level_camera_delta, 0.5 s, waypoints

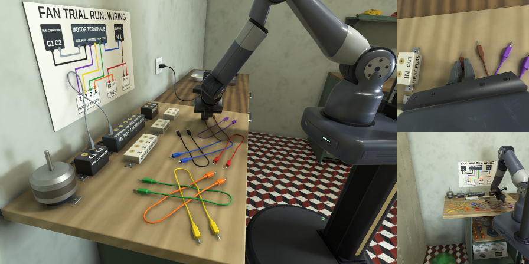R 52 373 905, -6 77 63, 100 0 10, 10. Base. Camera 388, 3 44 90, 100 -6 0

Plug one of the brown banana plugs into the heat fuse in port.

R486459499464535519490 B500500500
